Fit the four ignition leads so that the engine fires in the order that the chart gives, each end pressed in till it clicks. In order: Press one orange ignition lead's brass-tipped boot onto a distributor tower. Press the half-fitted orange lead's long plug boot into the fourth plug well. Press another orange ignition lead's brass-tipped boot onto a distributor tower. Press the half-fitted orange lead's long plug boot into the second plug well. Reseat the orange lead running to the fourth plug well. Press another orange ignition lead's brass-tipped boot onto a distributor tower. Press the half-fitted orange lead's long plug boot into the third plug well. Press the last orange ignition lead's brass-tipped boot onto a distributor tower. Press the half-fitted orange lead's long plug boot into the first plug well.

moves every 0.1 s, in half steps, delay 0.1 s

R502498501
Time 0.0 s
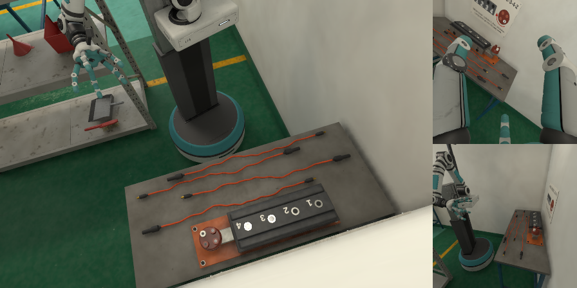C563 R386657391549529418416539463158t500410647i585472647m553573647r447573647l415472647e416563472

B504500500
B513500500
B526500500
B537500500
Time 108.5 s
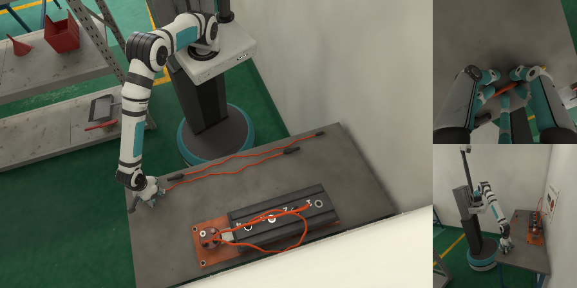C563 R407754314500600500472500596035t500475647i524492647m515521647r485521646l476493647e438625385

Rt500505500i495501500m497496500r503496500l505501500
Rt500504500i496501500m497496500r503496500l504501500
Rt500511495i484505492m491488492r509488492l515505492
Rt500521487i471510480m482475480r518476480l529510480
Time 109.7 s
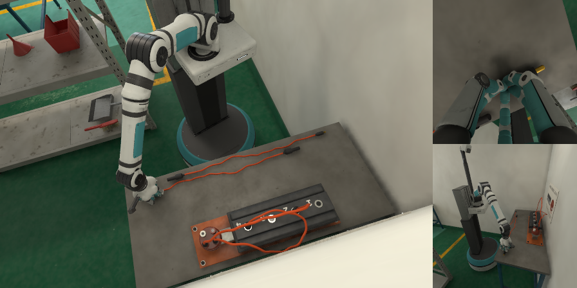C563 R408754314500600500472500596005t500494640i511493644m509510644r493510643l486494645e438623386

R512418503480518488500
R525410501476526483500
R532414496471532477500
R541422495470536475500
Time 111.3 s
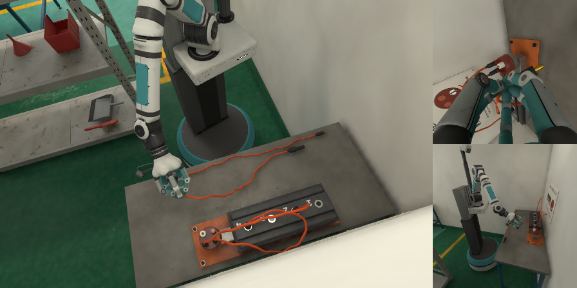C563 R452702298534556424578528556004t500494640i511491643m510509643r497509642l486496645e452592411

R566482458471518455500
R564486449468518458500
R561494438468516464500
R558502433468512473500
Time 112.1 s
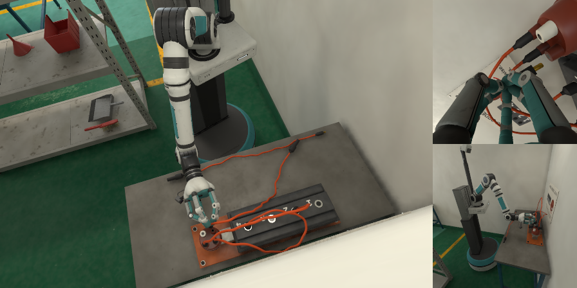C563 R476698274532502405595501532003t500493640i510491643m509508643r498509642l487497644e462611388

hold
hold
hold
R500504500499500498500
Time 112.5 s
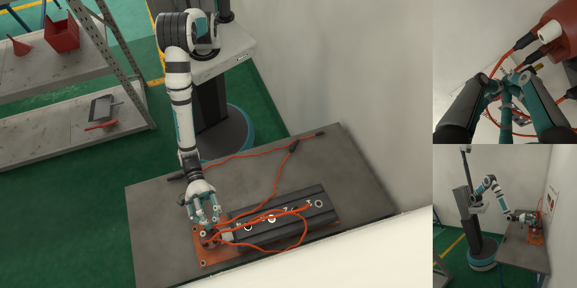C563 R477698273532501405595500532003t500493640i510491643m509508643r498509642l487497644e462612387

R499508502497500495500
R499510502497500495500
R498508501497500497500
R499508502
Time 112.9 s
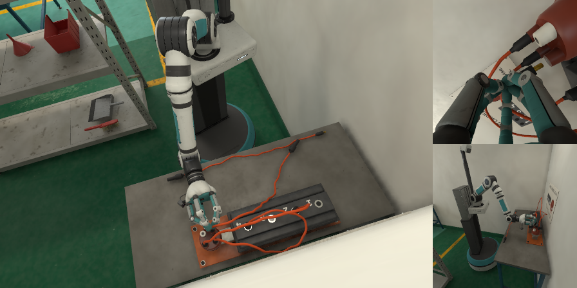C563 R477700273532498405595498532003t500493640i510491643m509508643r498509642l487497644e462614385

R499506502
R499504502
R499506502
R501506502
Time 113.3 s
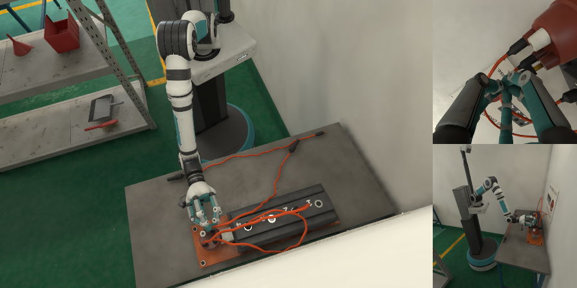C563 R476702272532498405595498532003t500493640i510491643m509508643r498509642l487497644e461616384

R501506502
Ri469516471
hold
hold
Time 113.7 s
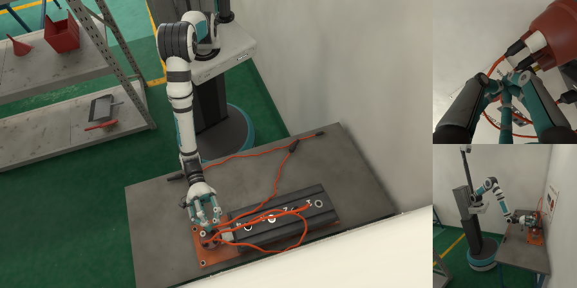C563 R476703272532497405595498532003t500493640i510491643m509508643r498509642l487497644e462617384

R499512504
R498522506
R496524505
R499524504
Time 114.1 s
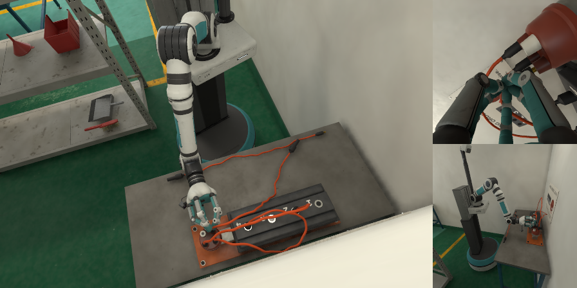C563 R476705273532497405595499532003t500494640i510491643m509508643r498509642l487497644e461619382

R499528504
R499530504
R499524504
hold
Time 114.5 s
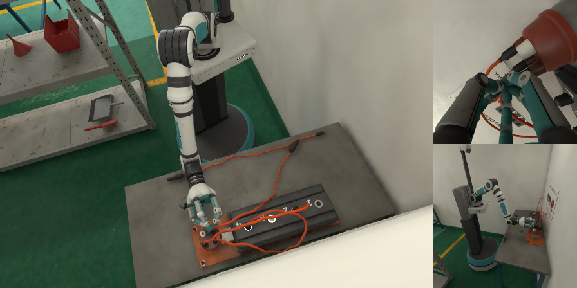C563 R476707273532496405595499532003t500494640i510491643m509508643r498509642l487497644e461621381

R499514504
R499506504
R499500502
R499496504
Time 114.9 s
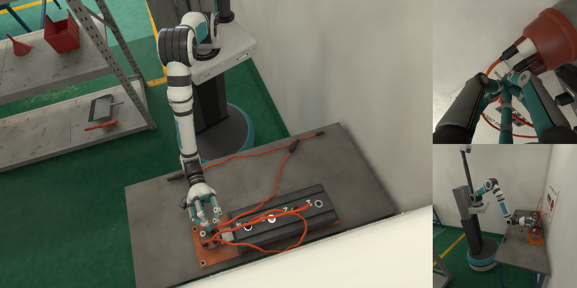C563 R476706273532496405595499532003t500494640i510491643m509508643r498509642l487497644e461620382

R499496504
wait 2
Ri469514472m478475473r514474474l534509471
Rt500509493i477512481m483482482r510481483l526507480
Rt500496501i494505495m494497496r499496497l508501494
Rt500486506i509503502m502508503r491508504l494497501
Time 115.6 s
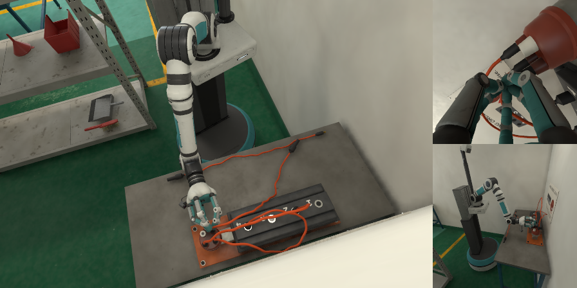C563 R476706273532498405595498532004t500493640i510490644m510508643r499509642l486497645e461619383

Rt500484507i511503503m504510504r489510505l492496502
Rt500483508i513504504m504511504r487511506l491497503
Rt500493503i511504503m503506502r488508505l495498502
Rt500499500m501502501r489505504
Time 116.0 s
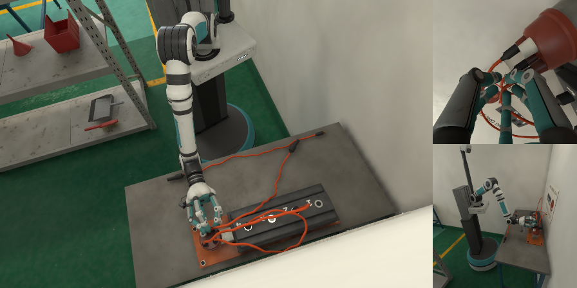C563 R476706273531498405595498531029t500476648i517491645m513519647r490519646l479493647e461619383

Rt500502499i511504503m500499500r491503503
Ri511504503r492502502
Ri512504503
R502500507501498502500t500499500i514504503m501501500r495502501l499500500
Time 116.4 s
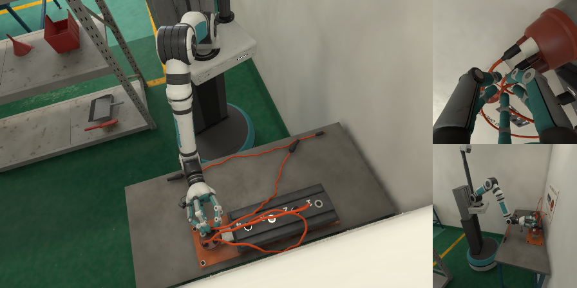C563 R476706273531498405595499531031t500478647i518492645m513518647r484520648l479493647e461619383

R496498530503496511500t500495500i518503503m503504500r494505500l495499500
R489494557506492522500t500494500i520503503m503505500l495498500
R491484578506486537500r499503499
R499474587501478548500i500498500r504499499
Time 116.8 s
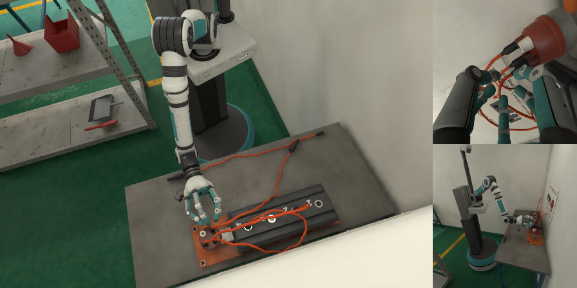C563 R474705284537507407592514537042t500472647i536495648m516522647r479525648l474492647e458610389

R508476577497470557500i492497499l499500500
R516480562492466560500i490497498
R521484551487464561500
R523486546485462560500
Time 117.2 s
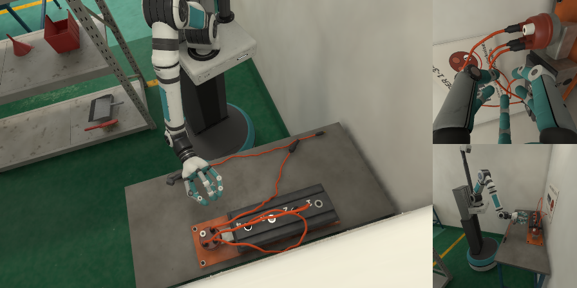C563 R477701297550520416570548553041t500472647i529492647m516523647r483523647l474491647e456601398

R525488544484460558500
R526490540482458557500
R527492538481458555500
R527492537479458552500
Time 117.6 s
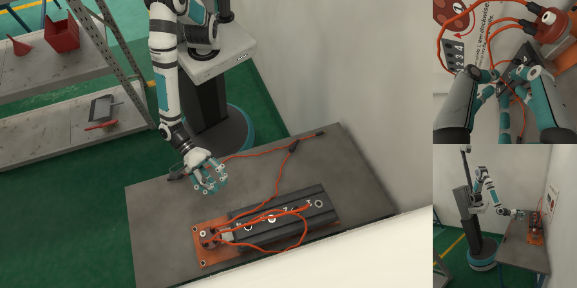C563 R484700308562536431517580558041t500472647i527491647m516523647r483523647l474491647e457593407

R530492535477456552500
R532492534476454551500
R531494531476454549500
R531494531475454547500
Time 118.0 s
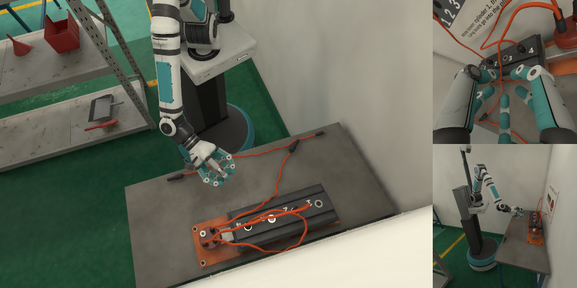C563 R490699314566549443472586542041t500472647i527491647m516523647r483523647l474491647e460590412

R533494532475452545500
R533496532475452545500
R533498530473452545500
R536498528474450543500
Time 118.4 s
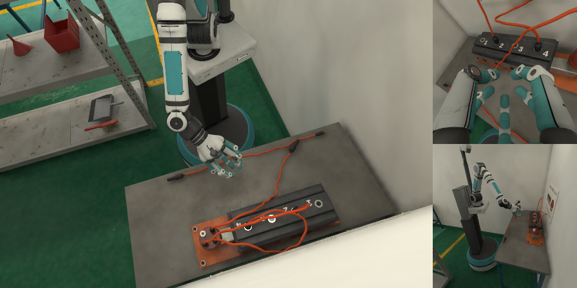C563 R498699322564564458430572502041t500472647i527491647m516523647r483523647l474491647e465585419

R536498528474448541500
R536498528473448538500
R535500530473446536500
R538502529473446536500
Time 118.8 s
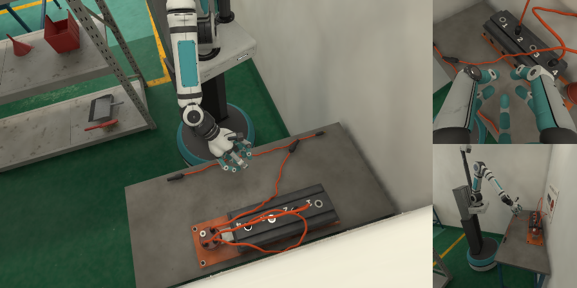C563 R506699329558575468420544458041t500472647i527491647m516523647r483523647l474491647e469583423

R538502529473446536500
R538502529474444534500
R540504530475444532500
R540506528475442532500
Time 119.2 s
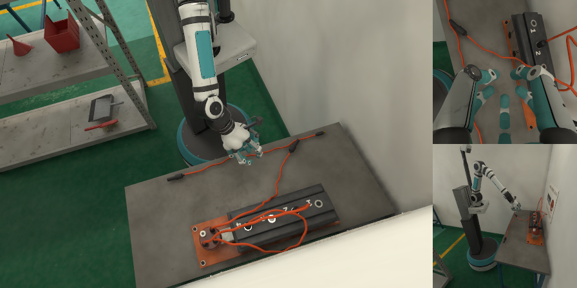C563 R514701334550583474436515425041t500472647i527491647m516523647r483523647l474491647e472582426

R540504528473442532500
R540506528473442530500
R542508530476442529500
R542510530478440527500
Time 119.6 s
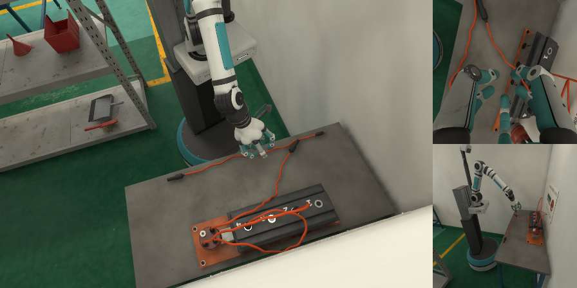C563 R523703340540588476475486404041t500472647i527491647m516523647r483523647l474491647e476581429

R542510528476440527500
R545512527476440527500
R545514527477438525500
R546516527477438525500
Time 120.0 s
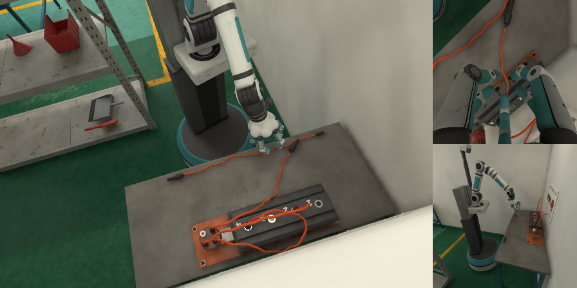C563 R533706346532592477526468409041t500472647i527491647m516523647r483523647l474491647e480581431

R546518527479438525500
R548522528479436523500
R551526526480436521500
R553532525480438521500
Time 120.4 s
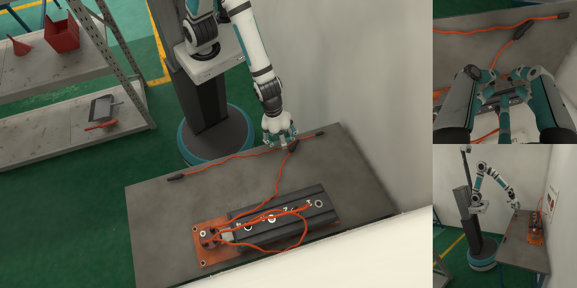C563 R544711352526593475571464440041t500472647i527491647m516523647r483523647l474491647e486582430

R554544521482440520500
R553554517486444519500
R544556506491456516500
R527550499495472511500
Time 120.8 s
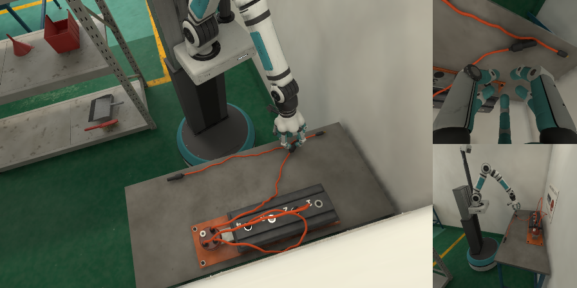C563 R556722356523594475594472481041t500472647i527491647m516523647r483523647l474491647e496587426

R511528499496486505500
R500506500
hold
hold
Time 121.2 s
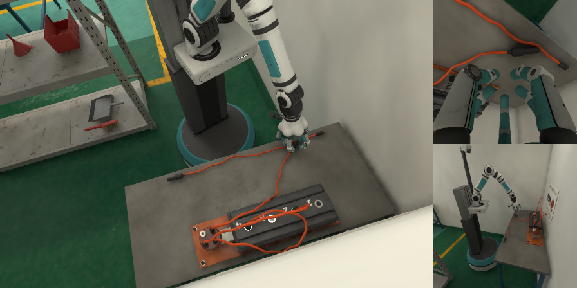C563 R559727356521594475597476491041t500472647i527491647m516523647r483523647l474491647e501591421

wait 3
R494498498
hold
hold
R498498501
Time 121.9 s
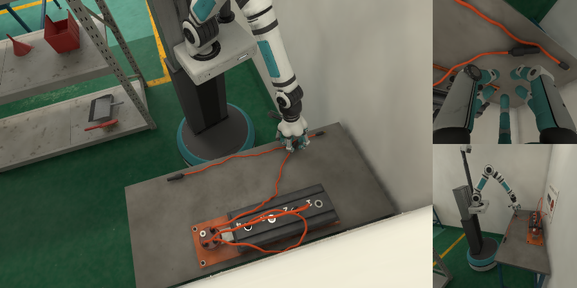C563 R558727356521594475597476491041t500472647i527491647m516523647r483523647l474491647e501591421

hold
R496506501504504501500
R492522498510512503500
R491534495515524504500
R491538495521532506500
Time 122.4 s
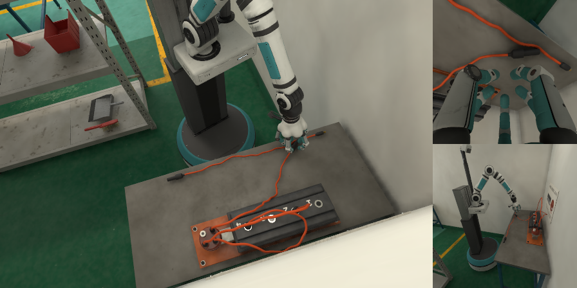C563 R558729356519596478596477486041t500472647i527491647m516523647r483523647l474491647e502592420

R489540495523538508500
R487540494522540510500
R489546495522540512500
R490556497522538512500
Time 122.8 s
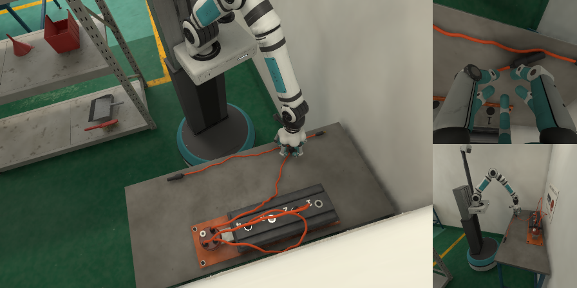C563 R556739355508599490589488457041t500472647i527491647m516523647r483523647l474491647e507599412

R492554498516528511500
R496540499
R498526501500502500500
R498520501
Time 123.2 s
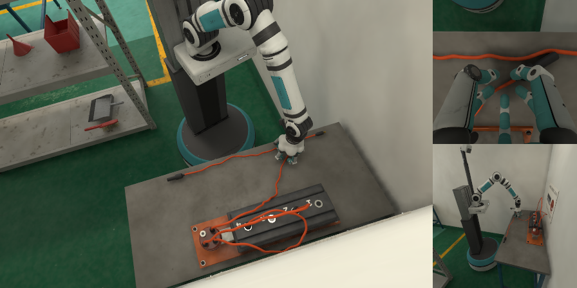C563 R554750354500600501579501439041t500472647i527491647m516523647r483523647l474491647e513609404

R498512499t500504500i497501500m498496500r503497500l504501500
R498504499t500507500i494502500m496494500r505494500l507502500
Rt500510500i491503500m497495500r506492500l510503500
Rt500505500i495502500m496495500r504495500l505502500
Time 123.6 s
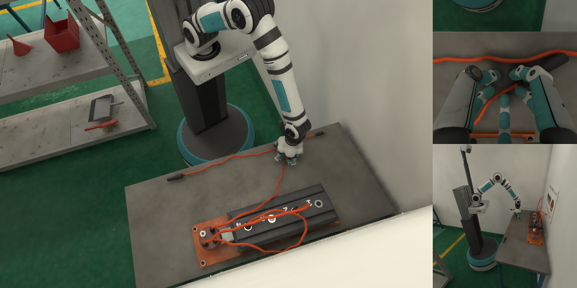C563 R554753354500600500579500439035t500475647i525492647m515521647r484521647l476492647e514611403

R498500501t500505500i495502500m496495500r504495500l505502500
Rt500503499i496501498m497496498r503497498l504501498
Rt500509496i488504494m492490493r508490493l513504493
Rt500501500i497502500m498498499r502499500l501500500
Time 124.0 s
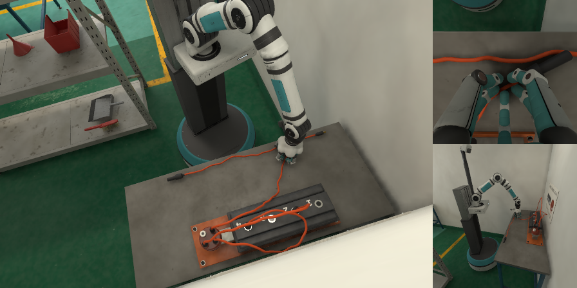C563 R554753354500600500579500439022t500482647i519493647m512516648r488515647l483495647e514611403

Rt500502501i498502501m498497500r502498501l502501501
Rt500501502i503501501m501501501r499503501l497500502
Rt500504501r499502500l497500501
Rt500505500
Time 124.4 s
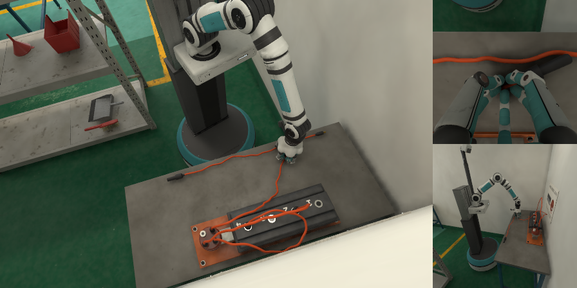C563 R554753354500600500579500439016t500486647i516493647m510515647r490513647l486495646e514611403

Rt500505500
Rt500505500
Rt500505500
Rt500505500
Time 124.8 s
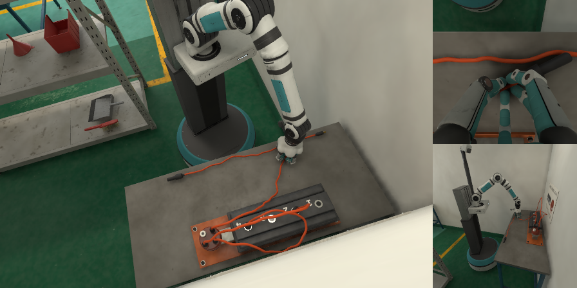C563 R554754354500600500579500439014t500492647i517493646m511515647r489515646l483494647e514611403

Rt500506501
Rt500506500i501501500l501500499
Rt500513491i484506491m489484490r510486491l518506490
Rt500523481i469510479m480471477r519473478l532510478
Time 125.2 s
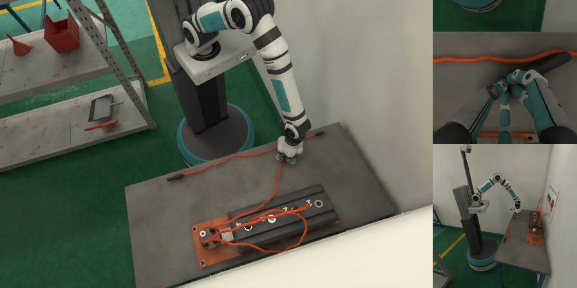C563 R554753354500600500579500439012t500497649i518494646m511517648r489516647l483495647e514611403

Rt500530472i463512468m475463464r525465466l538512467
Ri470510473r524467466l534511469
Ri470510473r524469467l533510470
hold
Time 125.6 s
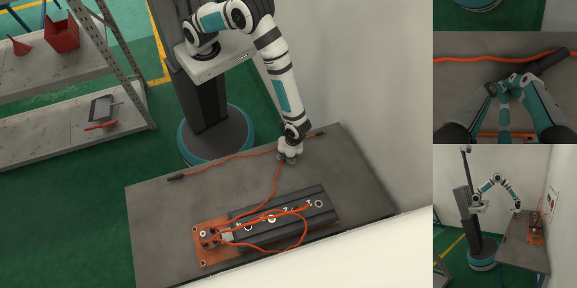C563 R554753354500600500579500439008t500497647i510497642m510514646r490512646l491497643e514611403

hold
R496472501496498501500
R494442498487494501500
R491418493478488504500
